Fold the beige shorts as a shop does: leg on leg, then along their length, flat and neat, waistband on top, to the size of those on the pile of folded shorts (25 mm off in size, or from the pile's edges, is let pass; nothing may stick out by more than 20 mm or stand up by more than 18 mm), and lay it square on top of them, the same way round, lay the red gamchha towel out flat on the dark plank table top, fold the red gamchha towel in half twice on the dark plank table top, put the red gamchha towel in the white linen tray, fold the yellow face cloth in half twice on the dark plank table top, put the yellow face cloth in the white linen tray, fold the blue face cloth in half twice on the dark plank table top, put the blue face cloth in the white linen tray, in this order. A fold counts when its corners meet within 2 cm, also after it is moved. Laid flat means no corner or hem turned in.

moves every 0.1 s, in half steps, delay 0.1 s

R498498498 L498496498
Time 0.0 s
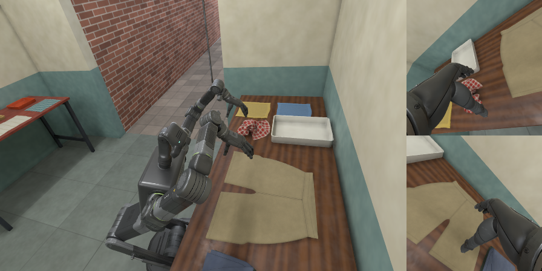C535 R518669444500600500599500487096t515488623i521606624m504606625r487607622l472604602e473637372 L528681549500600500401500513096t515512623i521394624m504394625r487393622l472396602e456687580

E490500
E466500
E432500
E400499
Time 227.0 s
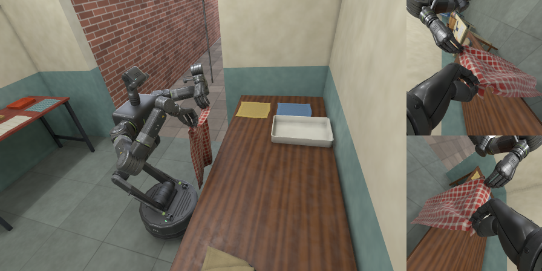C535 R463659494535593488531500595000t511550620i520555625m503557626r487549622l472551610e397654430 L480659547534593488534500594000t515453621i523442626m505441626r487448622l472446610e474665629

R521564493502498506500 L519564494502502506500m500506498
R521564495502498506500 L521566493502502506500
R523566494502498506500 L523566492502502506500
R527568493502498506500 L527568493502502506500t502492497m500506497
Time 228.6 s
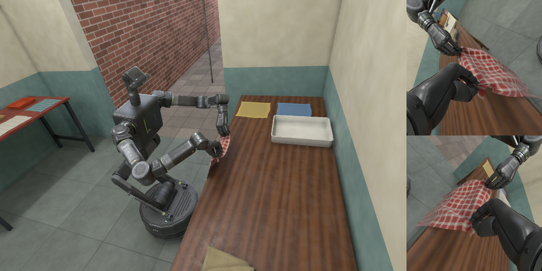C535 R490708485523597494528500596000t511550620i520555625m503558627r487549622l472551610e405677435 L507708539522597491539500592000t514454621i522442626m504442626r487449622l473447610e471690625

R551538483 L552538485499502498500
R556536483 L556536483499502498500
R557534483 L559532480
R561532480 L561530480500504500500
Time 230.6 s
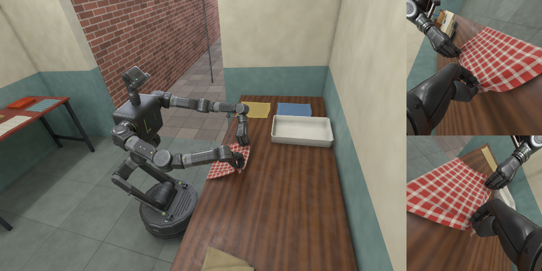C535 R517724476523597493528500596000t511550620i520555625m503558627r487549622l472551610e426679456 L534724529522597490543500590000t514454621i522442626m503442626r487449622l473447610e474683597

hold
hold
B504500500
B511500500
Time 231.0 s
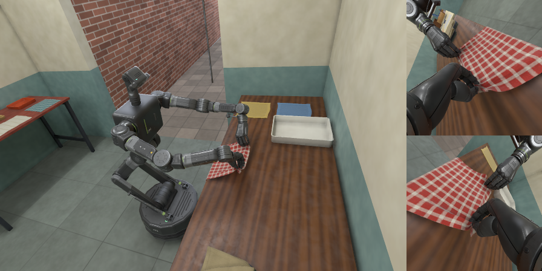C535 R517724476523597493528500596000t511550620i520555625m503558627r487549622l472551610e426679456 L535724529522597490543500590000t514454621i522442626m503442626r487449622l473447610e474683597

B520500500
B528501500
B536501500
B542501500
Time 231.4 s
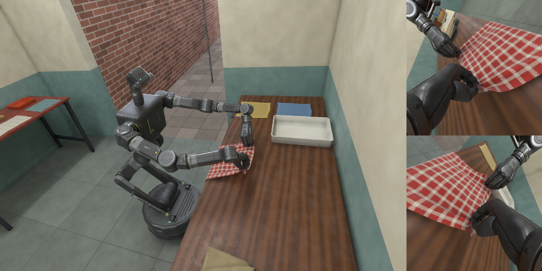C535 R526723474524597493528500596000t511550620i520555625m503558626r487549622l472551610e433679455 L543723527522597490543500590000t514454621i522442626m503442626r487449622l473447610e481682594

B547501500
B552501500
B554500500
B556501500
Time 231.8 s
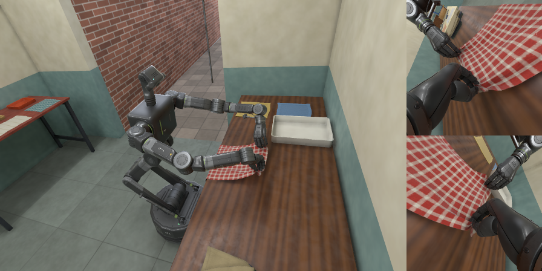C535 R546724467523597493528500596000t511550620i520555625m503558626r487549622l472551610e452679449 L563724520522597490543500590000t514454621i522442626m503442626r487449622l473447610e500683589

L496496501 B558501500
B558501500
B556501500
B553501500
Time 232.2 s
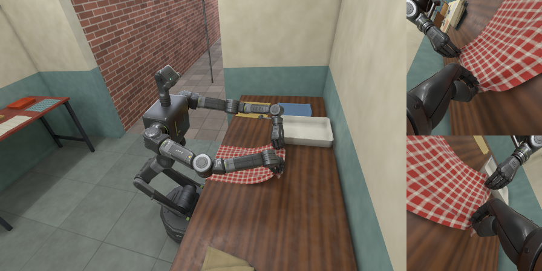C535 R570724460523597493528500596000t511550620i520555625m503558626r487549622l472551610e476679441 L587724513522597490543500590000t514454621i522442626m503442626r487449622l473447610e524683581

B550501500
B545501500
B539501500
B532500500
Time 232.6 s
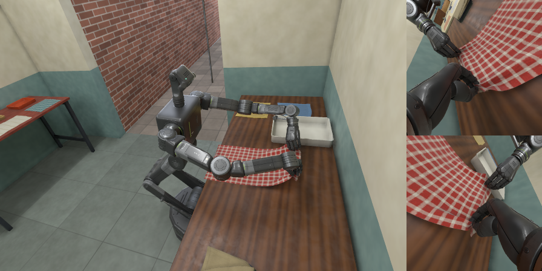C535 R590724454523597493528500596000t511550620i520555625m503558626r487549622l472551610e496679434 L607724507522597490544500590000t514454621i522442626m503442626r487449622l473447610e544683575

B525500500
B517500500
B509500500
hold
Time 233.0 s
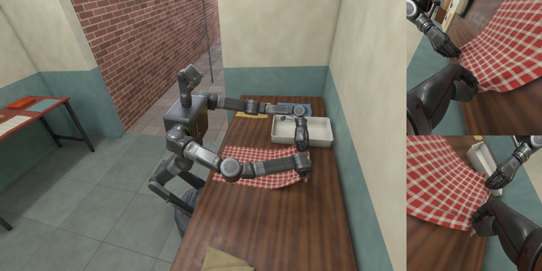C535 R599724450523597493528500596000t511550620i520555625m503558626r487549622l472551610e506679430 L616724503522597490544500590000t514454621i522442626m503442626r487449622l473447610e555683572

hold
hold
hold
hold
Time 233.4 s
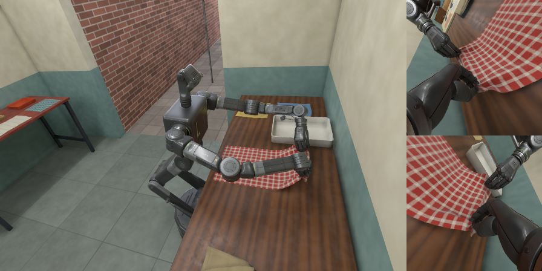C535 R598723451524597493528500596000t511550620i520555625m503558626r487549622l472551610e507680430 L616723504522597490543500590000t514454621i522442626m503442626r487449622l473447610e556683572

hold
hold
hold
hold
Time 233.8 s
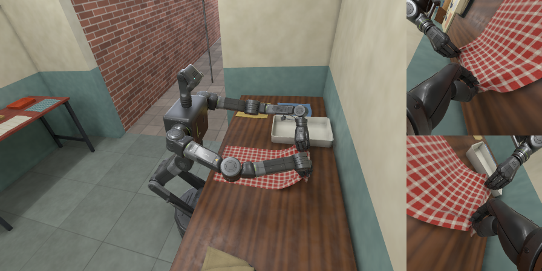C535 R599724451523597493528500596000t511550620i520555625m503558626r487549622l472551610e507679431 L616724503522597490543500590000t514454621i522442626m503442626r487449622l473447610e556683571

hold
hold
R499502503494500502500 L497502499506500498500
R501508504487502504500 L499506498513498496500
R506514504479502507500 L503512497521496493500
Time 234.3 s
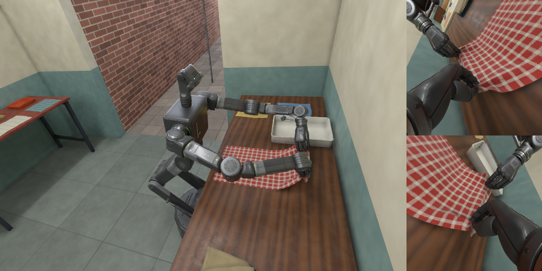C535 R599724451523597491528502596000t511550620i520555625m503558627r487549622l472551610e507679431 L616724503523597492543497590000t514454621i522442626m503442626r487449622l473447610e556683571

R508516506473502507500 L505516496526494489500
R508516504471502508500 L506518498528496489500
R508516504473502507500 L506516498526496489500
R504512501477502508500 L505512503521496493500
